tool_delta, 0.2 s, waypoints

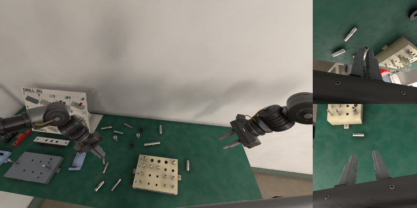R 305 516 245, -57 82 -5, -8 0 100, 30. L -281 624 230, 43 86 -27, 88 -33 34, 7. Base. Camera 726, 0 73 68, 100 0 0

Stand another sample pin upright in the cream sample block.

R500500500 L458548509482501549493 B500500500
